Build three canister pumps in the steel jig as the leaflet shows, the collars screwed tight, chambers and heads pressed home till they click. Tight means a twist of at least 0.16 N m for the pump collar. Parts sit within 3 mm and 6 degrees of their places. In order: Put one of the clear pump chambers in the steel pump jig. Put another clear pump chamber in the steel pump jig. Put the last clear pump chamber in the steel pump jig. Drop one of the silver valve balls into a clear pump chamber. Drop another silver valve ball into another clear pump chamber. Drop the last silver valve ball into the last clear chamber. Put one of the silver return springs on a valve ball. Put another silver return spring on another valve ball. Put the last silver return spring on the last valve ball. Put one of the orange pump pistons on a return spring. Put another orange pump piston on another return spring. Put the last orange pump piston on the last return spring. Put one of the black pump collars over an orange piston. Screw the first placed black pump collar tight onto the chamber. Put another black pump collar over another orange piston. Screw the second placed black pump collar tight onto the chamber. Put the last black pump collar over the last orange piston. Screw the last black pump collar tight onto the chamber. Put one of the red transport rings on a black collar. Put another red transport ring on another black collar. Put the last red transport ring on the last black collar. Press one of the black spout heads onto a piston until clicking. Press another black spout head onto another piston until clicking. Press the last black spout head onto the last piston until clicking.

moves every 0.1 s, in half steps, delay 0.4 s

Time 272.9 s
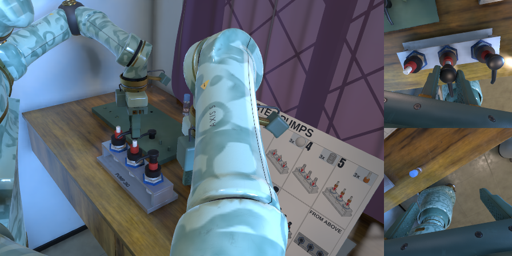C530 R512583341500600501539501408110e504551271 L471613437500600501532501405028e420551487

L502504499
L501508498
L501510498
L498510499
L498510499
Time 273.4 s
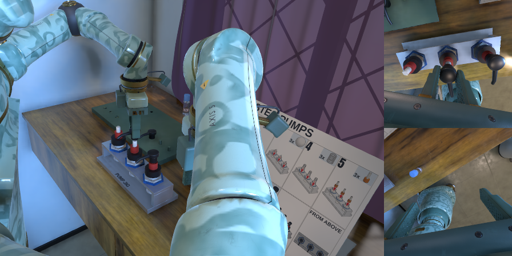C530 R512583341500600501539501408110e504551271 L471613437500600500532500405028e420552488

L498508499
hold
hold
hold
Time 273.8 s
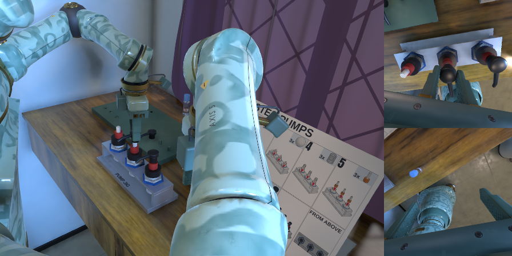C530 R512583341500600501539501408110e504551271 L471615437500600500532500405028e421553488

L500504500
L500508500
L500512500
L500516500
L500516500
L500518500
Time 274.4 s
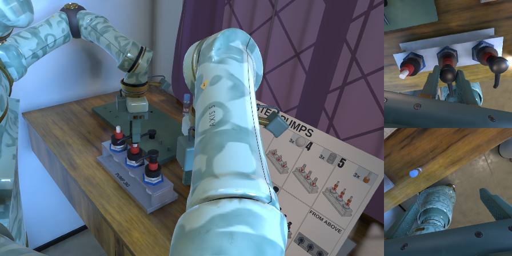C530 R512583341500600501539501408110e504551271 L471616437500600500532500405028e421553488

L499522502
L499522502
L500524500
L500528500
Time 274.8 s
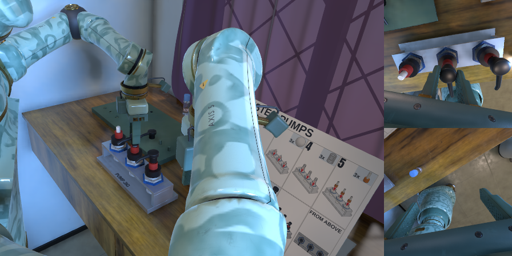C530 R512583340500600501539501408110e504551271 L471617436500600500532500405028e421554488

L501500502
L499500502
hold
hold
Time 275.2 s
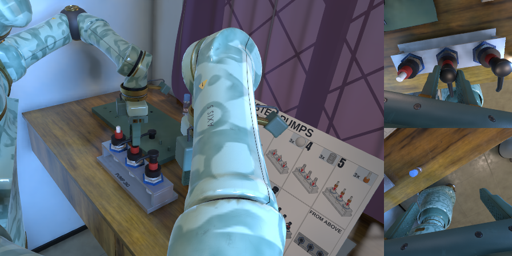C530 R512583340501600501539501408110e504551271 L471618436500600500532500405028e421555488

hold
L500502500
L500502500500500500512
L498502499
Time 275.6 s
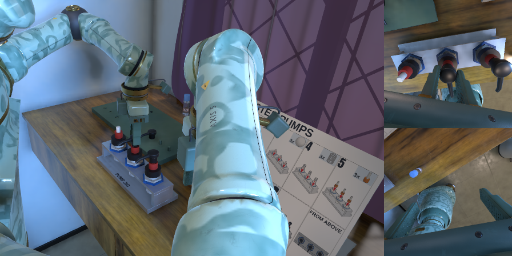C530 R512583340500600501539501408110e504551271 L471618437500600500532500405028e421555488

hold
hold
L500496500
L500486500
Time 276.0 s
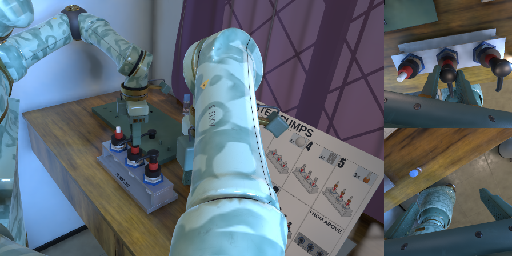C530 R512583340500600501539501408110e504551271 L471618437500600500532500405040e421555488

L500474500
L498462499
L499456510
L504460543
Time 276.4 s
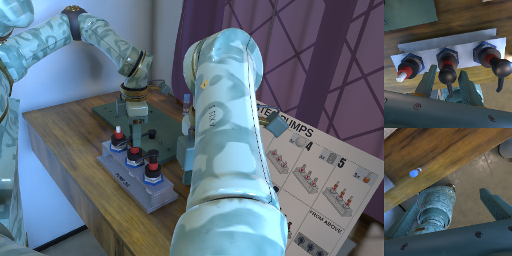C530 R512583341500600501539501408110e504551271 L471618437500600500532500405040e421555488

L508476578
L509500603500498500500
L509520611
L510532614500498500500
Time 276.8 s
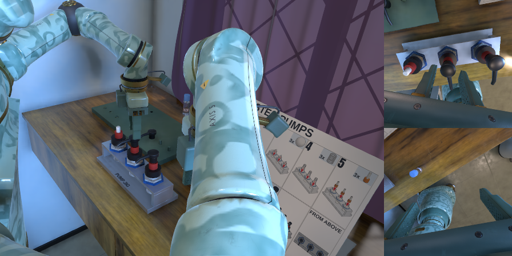C530 R512583340500600501539501408110e504551271 L471612437500600500532500405040e420551488

L512538614
L511544612
L509552605502498499500
L508560588
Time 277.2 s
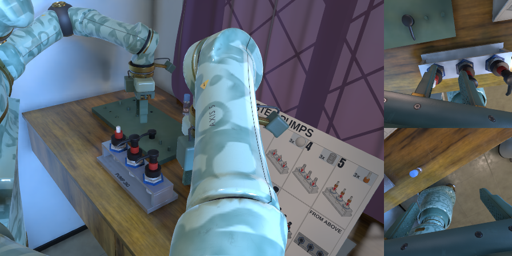C530 R512583341500600501539501408110e504551271 L474610456500600499533500406040e411555492

L506566566
L504566535
L501560511
L500544500
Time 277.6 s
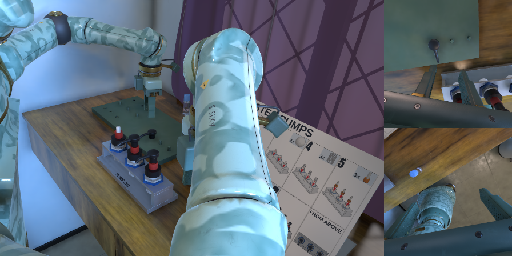C530 R512583341500600501539501408110e504551271 L477621482500600499534499406040e406564494

L501528498
L501512498
hold
hold
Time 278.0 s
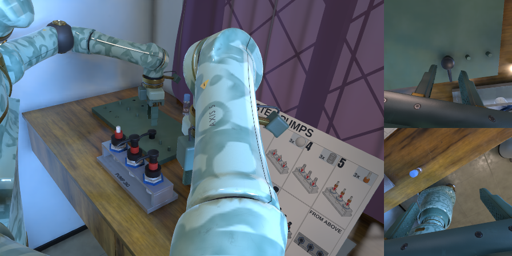C530 R512583341500600501539501408110e504551271 L478634488500600500534500406040e406569494

L498504501
L498510501
L498524501
L498534499
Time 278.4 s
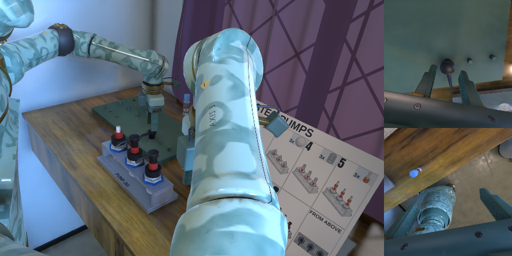C530 R512583341500600501539501408110e504551271 L478636488500600500534500406040e406570494

L500532500
L500518500
hold
L498500499500500500500
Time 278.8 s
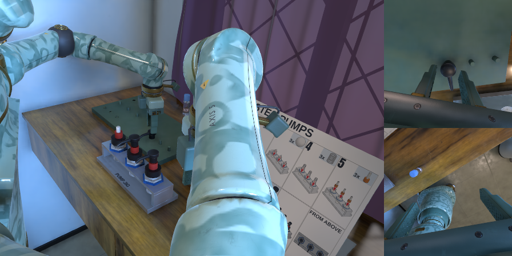C530 R512583341500600501539501408110e504551271 L477640488500600500534500406040e406571494

hold
L500500500500500500460
hold
hold
hold
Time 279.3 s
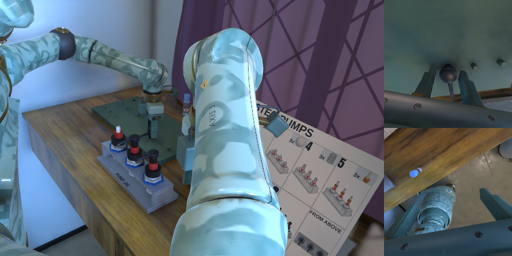C530 R512583341500600501539501408110e504551271 L477644488500600500534500406040e407573494

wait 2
L498482499
L498462499
L500442500
L499432498
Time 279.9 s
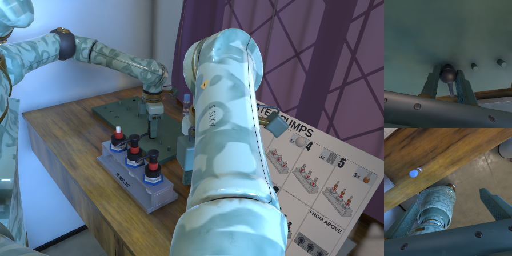C530 R512583341500600501539501408110e504551271 L478644488500600500534500406028e407573494

L499424498
L497422495
L486424475
L471430450e479462500
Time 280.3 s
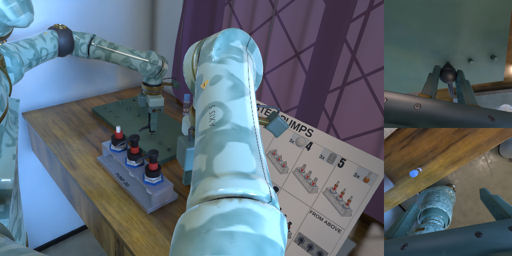C530 R512583341500600501539501408110e504551271 L478635488501600500534500406028e406570494

L456438424
L444448408499502502500
L440462401
L440474399
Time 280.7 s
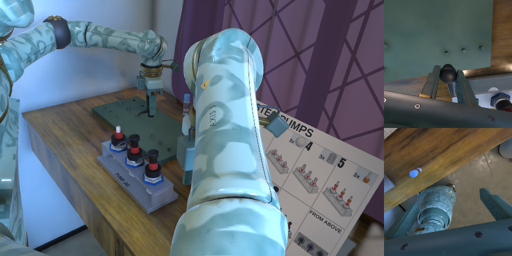C530 R512583341500600501539500408110e504551271 L476620485501600500534500406028e404564494

L444494406497502503500
L452512421
L472520452
L489518480
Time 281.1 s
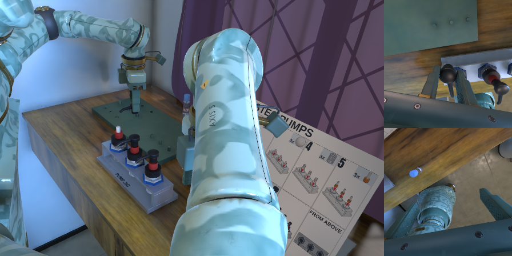C530 R512583341500600501539501408110e504551271 L465610467501600501533500406028e398558495

hold
hold
hold
hold
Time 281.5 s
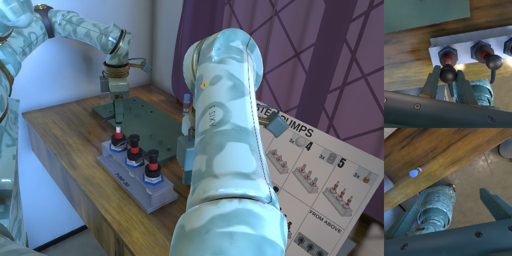C530 R512583341500600501539501408110e504551272 L457612454500600500533500405028e397557495

L500504500502502499500
L499508502502504499500
L498510499
L498510499500502500500
L498510499
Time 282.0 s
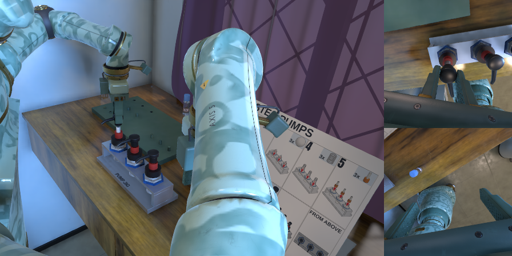C530 R512583341500600501539501408110e504551271 L457613454500600500532500405028e397558495

L498510499
L500508500
L500504500
hold
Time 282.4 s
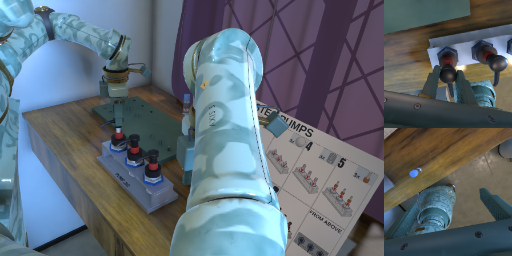C530 R512583341500600501539501408110e504551271 L457615454500600501530500405028e397559495

hold
hold
L500506500
L500512500
L500514500
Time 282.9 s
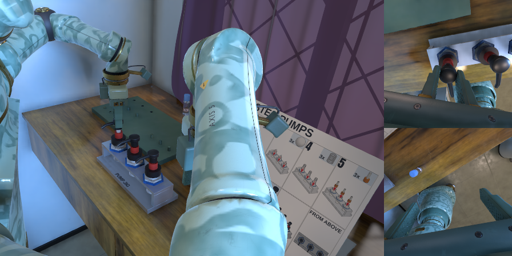C530 R512583340500600501539501408110e504551271 L456616454500600501530501405028e397559495

L500516500
L500518500
L499520502
L499520502
L498522499
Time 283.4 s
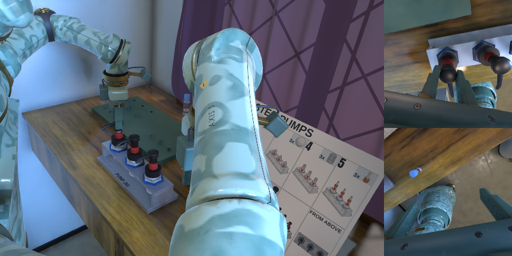C530 R512583340500600501539501408110e504551271 L457617454500600501530501405028e397560495

L500526500
L501500502
hold
L499502502
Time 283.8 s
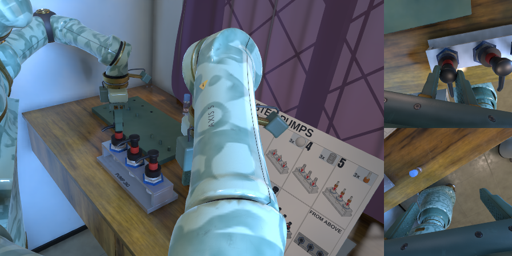C530 R512583340501600501539501408110e504551271 L456619454501600501530501405028e397561495

L498502499
hold
hold
L500500500
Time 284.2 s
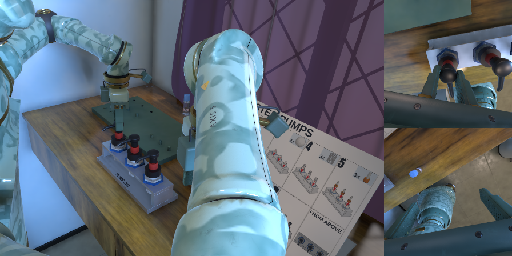C530 R512583341500600501539500408110e504551271 L457618454500600500530500405028e398560495

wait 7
L500500500500500500512
hold
L498498499
L498490499
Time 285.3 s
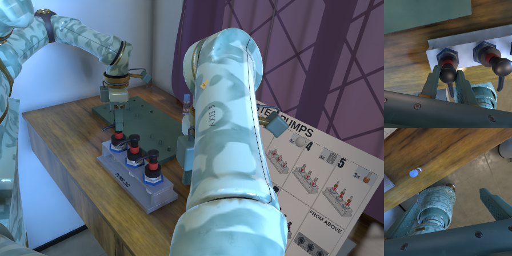C530 R512583341500600501539501408110e504551271 L457618454500600500530500405028e398560495

L498480499
L498466499
L501454496
L509436478500502500500
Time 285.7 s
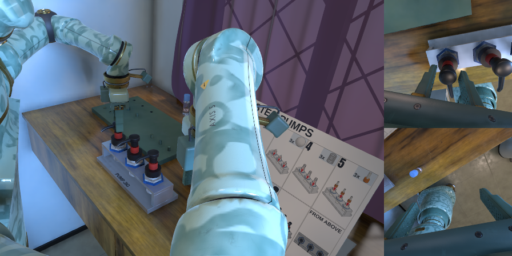C530 R512583341500600501539501408110e504551271 L457618454500600500530500405040e397560495

L520420452
L530414426500504500500
L536418413500506500530
L533434418498506501500
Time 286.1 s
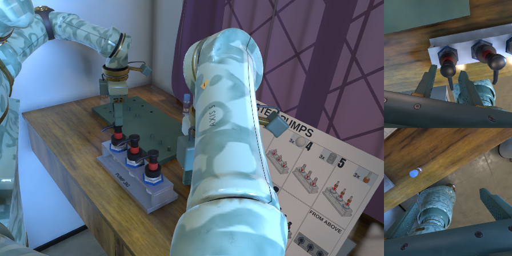C530 R512583341500600501539500408110e504551271 L457610453500600500530500405040e398556494

L529450431498506501500
L518472453
L511490470
L505500485
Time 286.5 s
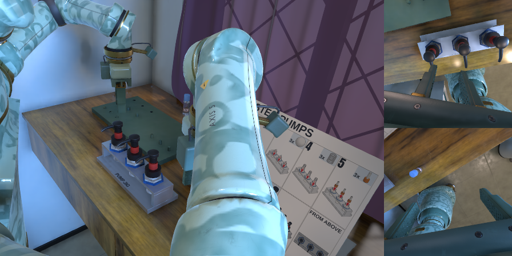C530 R512583340500600501539500408110e504551272 L463593438500600501527501404064e413541487

hold
hold
hold
hold
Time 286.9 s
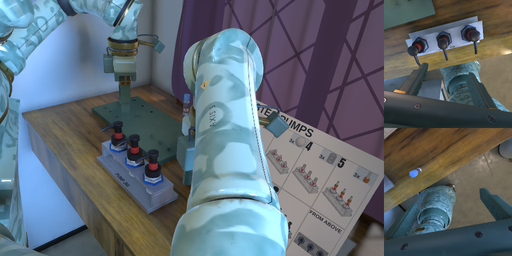C530 R512583341500600501539500408110e504551272 L466588429500600500525500403070e419537483

hold
hold
hold
hold
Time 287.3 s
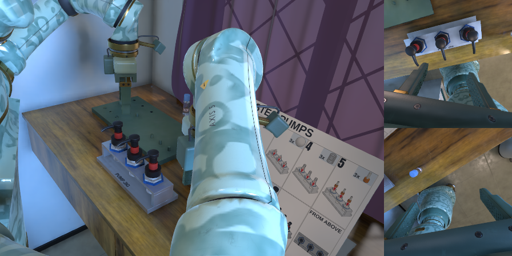C530 R512583341500600501539501408110e504551271 L467589429500600500525500403070e419537483

hold
L500498500
hold
hold
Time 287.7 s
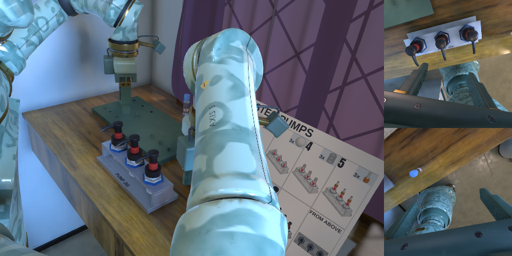C530 R512583341500600501539501408110e504551271 L467589429500600500525500403070e419537483

done
